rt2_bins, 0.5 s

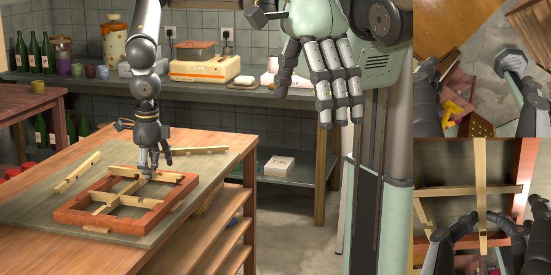R 461 -218 67, -2 -7 -100, -65 -75 7, 6, tips 0 -13 144, 23 78 145, 0 11 145, -23 78 145. L 452 510 424, 0 0 -100, 0 -100 0, 126, tips 0 76 145, 23 -74 147, 0 -74 147, -23 -74 147. Base. Camera 874 1174 628, -36 -88 -31, -92 39 -2

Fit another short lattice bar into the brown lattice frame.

0 128 128 117 124 129 127 255 128 128 128 128 128 128 128 128 128 128 128 128 128 128 128 128 128 128 0 128 128 128 128 128 128 128 128 128 128 128 128 128 128 128
